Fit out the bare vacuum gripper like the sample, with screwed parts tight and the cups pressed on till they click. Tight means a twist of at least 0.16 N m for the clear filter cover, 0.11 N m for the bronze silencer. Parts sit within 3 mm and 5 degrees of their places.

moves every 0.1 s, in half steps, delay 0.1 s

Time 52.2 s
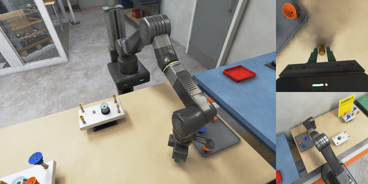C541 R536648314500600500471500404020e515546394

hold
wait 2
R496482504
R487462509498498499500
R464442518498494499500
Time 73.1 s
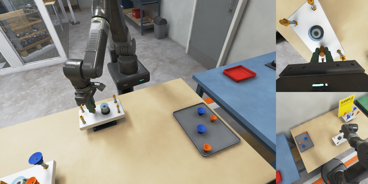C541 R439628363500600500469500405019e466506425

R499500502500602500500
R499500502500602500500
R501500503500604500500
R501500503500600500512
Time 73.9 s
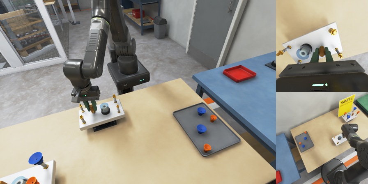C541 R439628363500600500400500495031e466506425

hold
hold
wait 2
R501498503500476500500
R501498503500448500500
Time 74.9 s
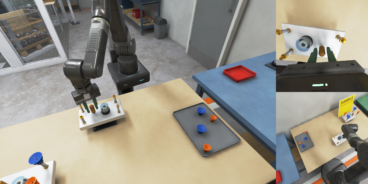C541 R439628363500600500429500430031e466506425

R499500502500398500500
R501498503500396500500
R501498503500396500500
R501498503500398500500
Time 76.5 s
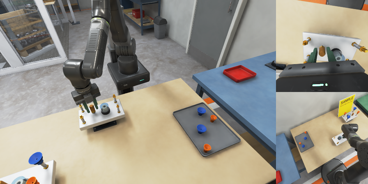C541 R439628363500600500572500570031e466506425

R501500503500396500500
R502500501498396499500
R502498501498398499500
R501498503499398502500
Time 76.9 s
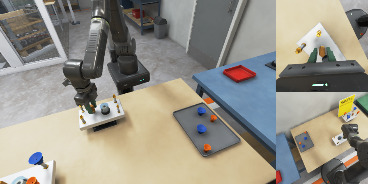C541 R439628363501600500502500600031e466506425

R501498503499398502500
R501498503500398500500
R501498503500398500500
R501498503500402500478
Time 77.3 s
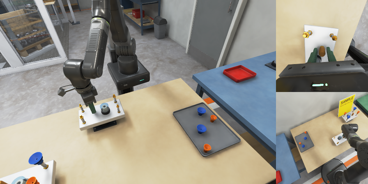C541 R439628363500600500431500572031e466506425

R501498503500422500500
R501498503500448500500
R501500503498474499500
hold
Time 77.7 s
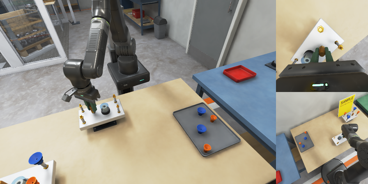C541 R439628363500600500407500537019e466506425

R501500503500498500500
hold
hold
hold
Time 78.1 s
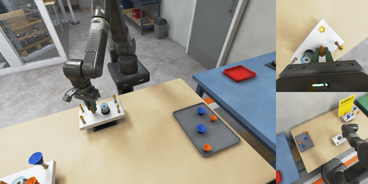C541 R439628363500600500407500536019e466506425

R501500503500524500500
R501500503500550500500
R501500503500574500500
R501500503500592500500
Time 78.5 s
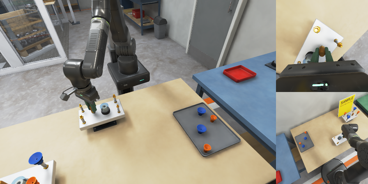C541 R439628363500600500424500565019e466506425

R501500503500598500500
R501500503500600500500
R501500503500600500500
R501500503500600500500
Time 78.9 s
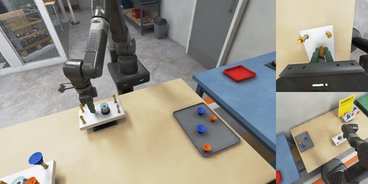C541 R439628363500600500490500599019e466506425

R501500503500600500500
R502500501500600500500
R502500501500600500500
R502500501500600500500
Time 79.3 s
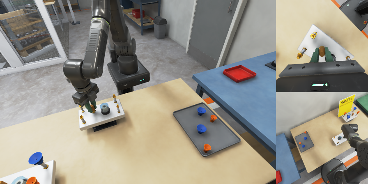C541 R439628363500600500554500584019e466506425

R502500501500602500500
R502500501500602500500
R502500501500600500500
R502500501500600500500
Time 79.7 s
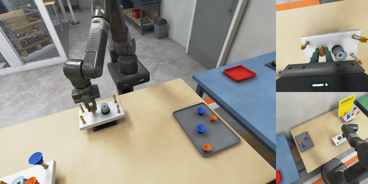C541 R439628363500600500599500514019e466506425

R502500501500600500500
R501500503500600500500
R501500503500600500500
R501500503500600500500
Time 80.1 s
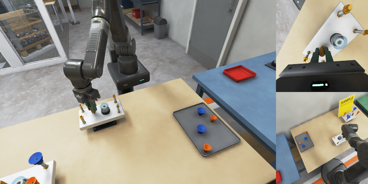C541 R439628363500600500581500441019e466506425

R501500503500600500500
R501500503500600500500
R501500503500600500500
R501500503500600500500
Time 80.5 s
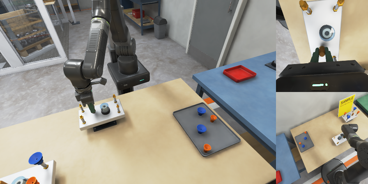C541 R439628363500600500518500402019e466506425

R501500503500600500500
R501500503500600500500
R501500503500600500500
R501500503500600500500
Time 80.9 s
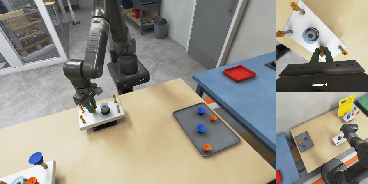C541 R439628363500600500446500416019e466506425

R501500503500592500500
R501500503500584500500
R501500503500574500500
R502500501500562500500
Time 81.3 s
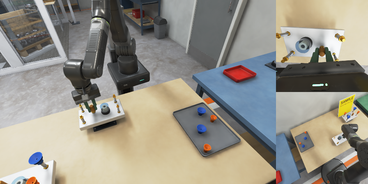C541 R439628363500600500407500463020e466506425

R502500501500536500500
hold
R501500503500504500500
hold
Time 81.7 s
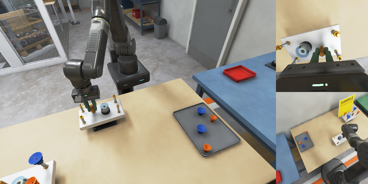C541 R439628363500600500402500478019e466506425

R501500503500502500520
hold
hold
hold
hold
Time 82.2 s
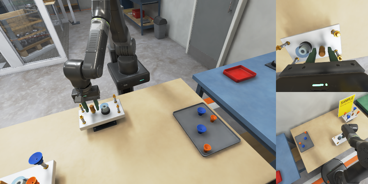C541 R439628363500600500402500479039e466506425

hold
R502478501
R507456499498500499500
R521432495492500498500
R537420489484496496500
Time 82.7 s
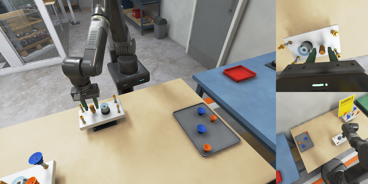C541 R440622363501600499402500479039e467503431

R555426480476492495500
R568444476470488492503
R577460471469484491500
R585470469469482491504
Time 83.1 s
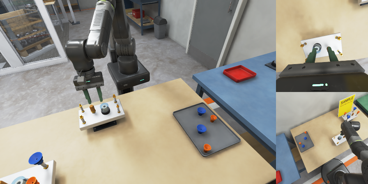C541 R453608358506598480404500472039e472497443

R595482467470480489500
R602490466472478488500
R605498468475478488500
R606504466476478486500
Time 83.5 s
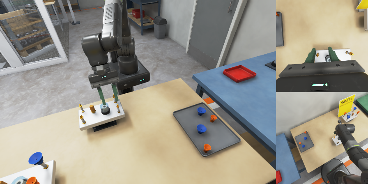C541 R474604350517591462410499457043e476496446

R605510468478478487500
R603514469479478488500
R595514471482478487500
R587516474484480488500
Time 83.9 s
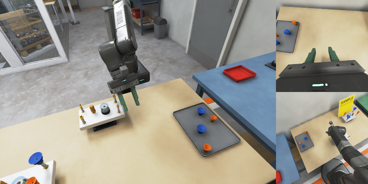C541 R496607343533582452418500443043e481498441

R579516477486482488500
R575518479487484489500
R572518480490484488500
R572518480490484488500
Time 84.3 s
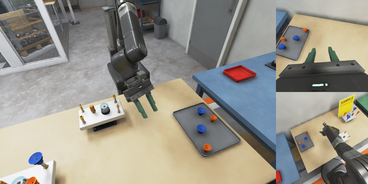C541 R514611338545574449426500433043e485502433

R572520480489484490500
R572522480489482490500
R574524481490482488500
R580526479491482487500
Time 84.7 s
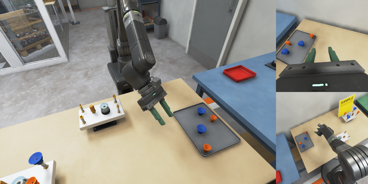C541 R530615333557566451435499424043e489507423

R588530477491480487500
R593534475489478486500
R593538475491482487500
R585540477495486488500
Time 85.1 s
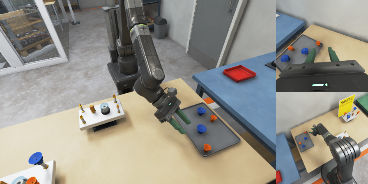C541 R549622327569557455446500416043e496517411

R567536482496492494500
R545530487499496497500
R527522491
R514516494
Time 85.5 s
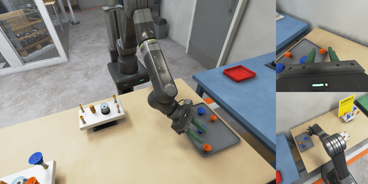C541 R562630323574553458451500413043e501525404

R505512498
R503506499
hold
hold
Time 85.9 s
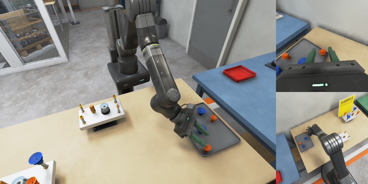C541 R564632322574553458451500413043e502527403

R499500502
hold
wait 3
R497498501
hold
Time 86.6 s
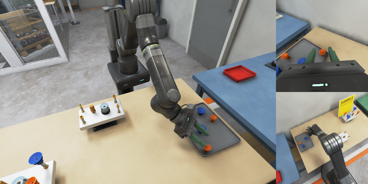C541 R564632322574553458451500413043e502527403

hold
hold
R507514499
R515532496
R519542494
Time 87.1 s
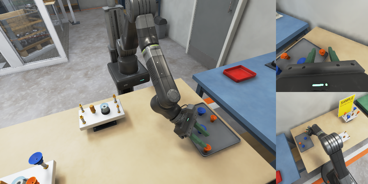C541 R565635322574553458451500413043e504529401

R517540493
R512532495
R506522496
R504514497
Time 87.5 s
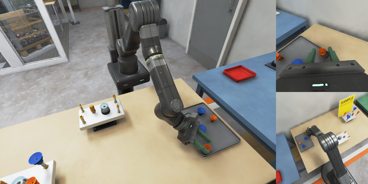C541 R568643320574553459451500413043e506535397

R503510499498500499475
R502506501
R501502503500500500500
hold
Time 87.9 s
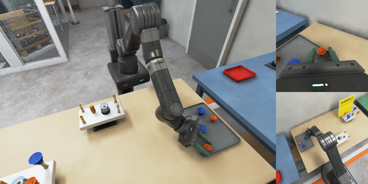C541 R569645320574553458451500413043e506537396

hold
hold
R500498500
hold
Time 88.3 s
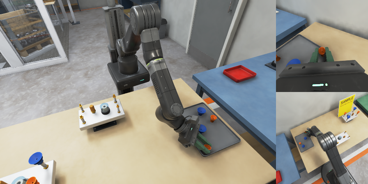C541 R569645320574553458451500413021e506537396

R499498502
R499498502500500500497
R499498502
hold
R498496504
R490480506
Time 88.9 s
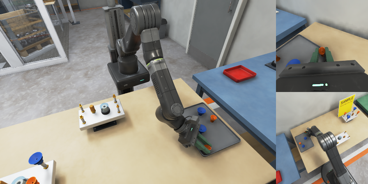C541 R569645320574553458451500413020e506537396

R479462512
R454448522500504500500
R429442531500508500500
R415442536500512500500
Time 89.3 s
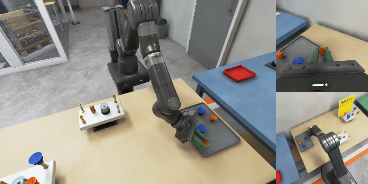C541 R562637323573553457449500414020e500526402

R410448538500518500500
R407454539500522500500
R406456540500522500500
R406458540500520500500
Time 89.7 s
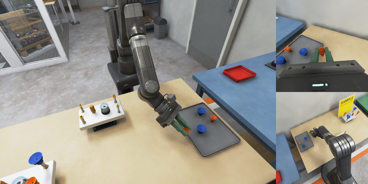C541 R542626331566553447437500422020e489513414

R403460541500520500500
R403462541500522500500
R403462541500522500500
R402464540500520500500
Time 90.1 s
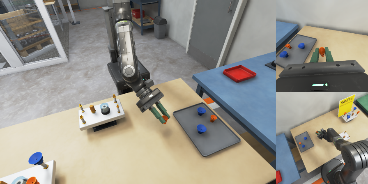C541 R520617340557553437425500433020e479504428

R401466542502522501500
R401468542502522501500
R401470542500522500500
R398474543499522502500
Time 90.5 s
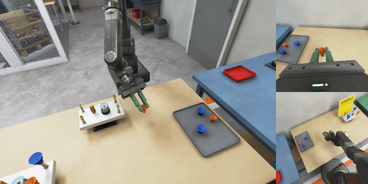C541 R498610349546553429416501446020e472497443

R398476543499520502500
R403484541500516500500
R414496538500512500500
R446512522
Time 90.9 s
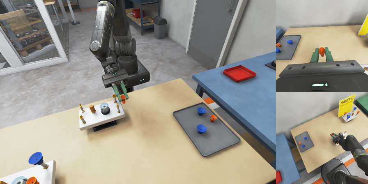C541 R477606358536553423409500458020e467494453

R481524506
R500524500
R502514501
R499508502
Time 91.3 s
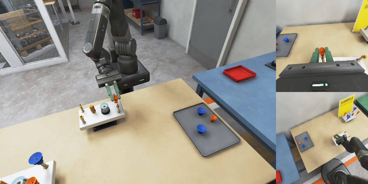C541 R472610360534553422409500460020e465496449

R500504500
hold
R502500501
hold
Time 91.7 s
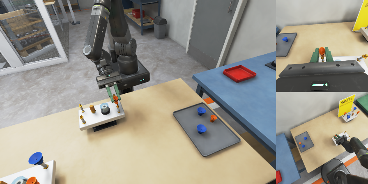C541 R472611360534553422409500460020e464496448

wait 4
R502500501
hold
hold
R502498501
hold
R503502504
R502506505
R502510505
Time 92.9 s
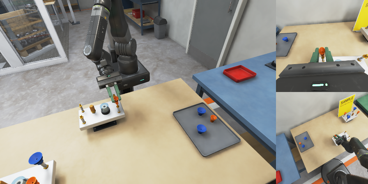C541 R472611360534553422409500460020e464496448

R500512504
R501512503
R502510501
hold
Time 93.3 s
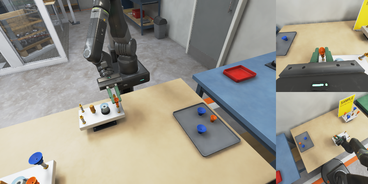C541 R472614361534553422409500460020e463497445

R501502503
hold
hold
R501502503502500501490
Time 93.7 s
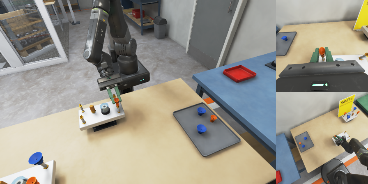C541 R472614361534552422409500460020e463497445

hold
hold
hold
hold
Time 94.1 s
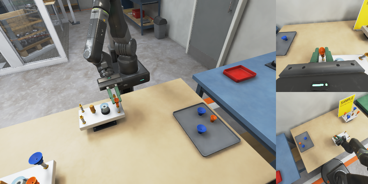C541 R472614361534553422409500460018e463497445

hold
R502502501
R502506501500500500500
R502508501
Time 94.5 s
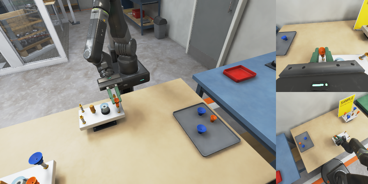C541 R472615361534553422409500460022e462498444

R502506501
R502506501
R501506503
R502508501
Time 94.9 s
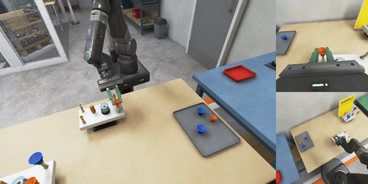C541 R472616361534553422409500460025e462498442

R502510501
R502514501
R502518501
hold
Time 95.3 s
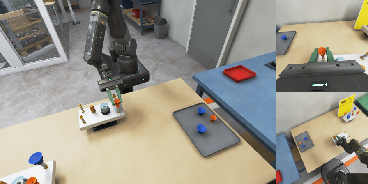C541 R472616361535551421409500460026e461499441

R502518501
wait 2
R502508501
R502500501
R504496502
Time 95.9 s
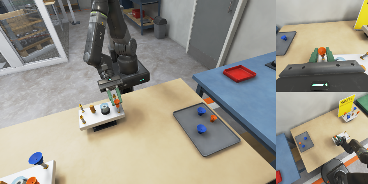C541 R472616361535552422409501460026e461499442

hold
R504494502
hold
hold
R503496504499500502518
